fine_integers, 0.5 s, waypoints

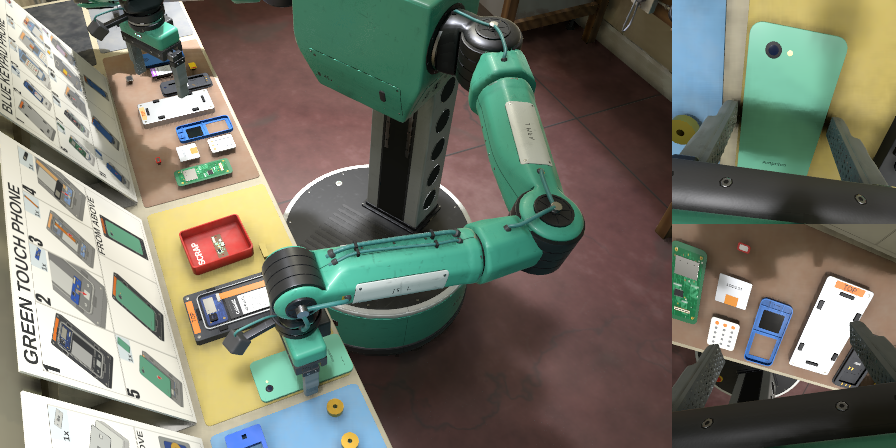R 437 -245 946, 0 0 -100, 0 -100 0, 110. L 687 306 817, -1 0 -100, -50 -87 0, 79. Base. Camera 1032 636 1680, -52 -40 -75, -61 79 1
43699,-24478,94635,-31406,-2,34,11000,68707,30643,81724,30346,-8078,-84,7858,0,0,0

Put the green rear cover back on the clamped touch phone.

43690,-24494,94633,-31405,-2,15,11000,68670,30581,81470,30345,-8082,-80,7158,4,-1,-2
